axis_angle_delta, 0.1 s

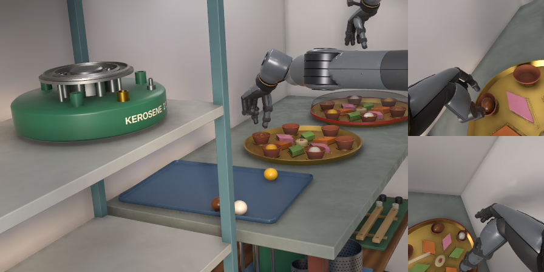R 657 -489 248, -1 1 -100, 77 -64 -2, 96, tips 17 -13 122, 29 106 123, 6 107 125, -18 107 121. L 747 0 76, 0 0 -100, -96 27 0, 23, tips 16 -19 123, 26 -74 125, 6 -44 75, -13 -40 66. Base. Camera -270 1459 568, 62 -73 -29, -77 -63 -7

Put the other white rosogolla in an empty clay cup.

right position: 0.0 0.0 0.0
left position: -1.0 2.0 0.3; rotation: 0.03 0.01 1.00 1.0; gripper: 2.7; thumb: 0.0 0.3 0.0; index: 0.0 -0.3 0.0; middle: 0.0 0.0 0.0; ring: 0.0 0.0 -0.1
base: 0.0 0.0 0.0
